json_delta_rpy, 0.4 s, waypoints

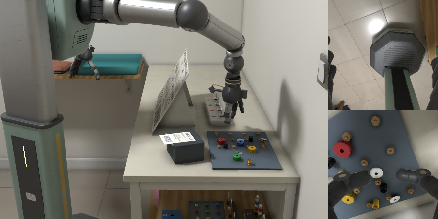R 277 -655 80, 0 0 -100, 100 3 0, 31, tips 0 -25 129, 23 101 131, 0 24 131, -23 98 133. L 453 170 112, 0 0 -100, 0 -100 0, 126, tips 0 76 145, 23 -74 147, 0 -74 147, -23 -74 147. Base. Camera -1171 -1075 721, 83 41 -37, 44 -90 -1

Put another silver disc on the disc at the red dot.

{"right": {"position": {"x": -44.9, "y": -21.9, "z": -10.0}, "rotation": {"roll": -0.2, "pitch": -0.1, "yaw": -40.1}, "thumb": {"thumb_x": 0.0, "thumb_y": 0.1, "thumb_z": 0.1}, "index": {"index_x": 0.0, "index_y": 2.5, "index_z": -2.4}, "middle": {"middle_x": 0.0, "middle_y": 0.1, "middle_z": -0.1}, "ring": {"ring_x": 0.0, "ring_y": 5.5, "ring_z": -5.1}}, "left": {"position": {"x": 0.1, "y": 0.3, "z": -1.1}, "rotation": {"roll": 0.0, "pitch": -0.1, "yaw": 0.0}}, "base": {"forward": 0.3, "left": 0.1, "turn_left": 0.0}}
